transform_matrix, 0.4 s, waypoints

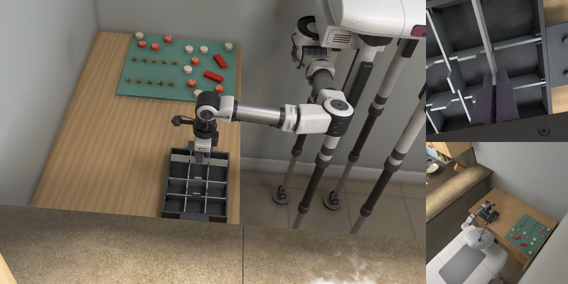R 590 377 72, 5 -1 -100, -1 -100 1, 2. Base. Camera 602 1287 1140, -4 -68 -74, -100 -3 8
matrix: 0.999 -0.013 0.045 0.590 -0.013 -1.000 -0.007 0.377 0.045 0.007 -0.999 0.072; gripper: 0.002
base: 0.000 0.000 0.000

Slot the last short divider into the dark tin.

matrix: 0.999 -0.013 0.050 0.591 -0.014 -1.000 0.005 0.375 0.050 -0.006 -0.999 0.065; gripper: 0.000
